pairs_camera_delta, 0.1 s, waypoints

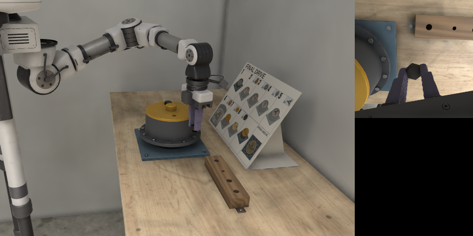R 55 21 1085, -4 93 38, 47 35 -81, 23. Base. Camera 574, 4 -93 -37

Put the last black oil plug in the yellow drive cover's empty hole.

position x=-26 y=-33 z=+35 rotation rx=+0.9 ry=-16.8 rz=-6.5 grip=-11 | base forward=+0 left=+0 turn_left=+0.0
